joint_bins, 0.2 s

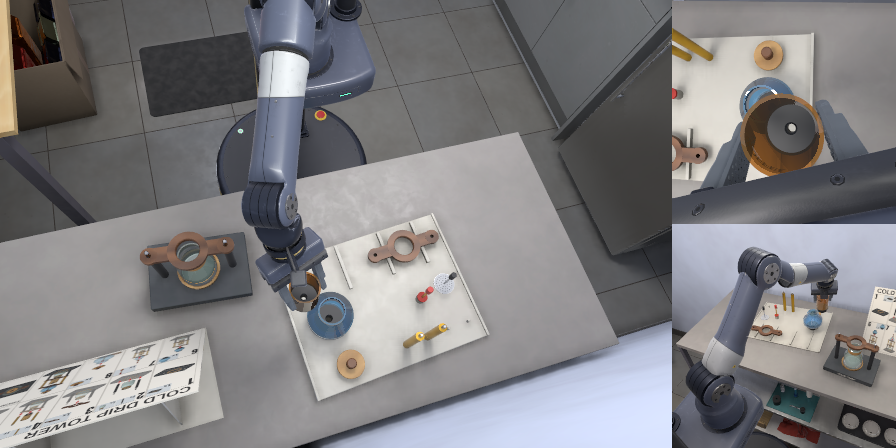R joints 21 47 62 24 51 127, 680 -160 232, 45 16 -88, 35 -94 1, 58. Torso joints 545. Base. Camera 878 -243 1103, -33 19 -92, 28 95 9

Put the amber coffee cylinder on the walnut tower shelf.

141 115 145 124 119 141 111 128 128 128 128
